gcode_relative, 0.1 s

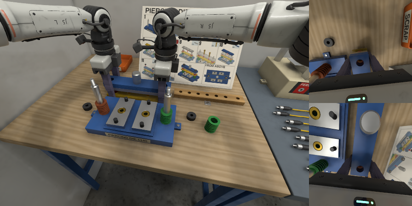R 544 -60 12, 0 0 -100, 97 -24 0, 56. L 592 134 12, 0 1 -100, 97 -24 0, 56. Base. Head -3 45. Camera 154 -5 365, 71 -4 -71, -6 -100 0

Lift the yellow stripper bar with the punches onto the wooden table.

T1 G91 G1 X-0.5 Y0.0 Z-0.7 A0.0 B0.0 C0.0 S67.9
T2 G91 G1 X0.0 Y0.0 Z-0.6 A0.0 B0.0 C0.0 S67.9
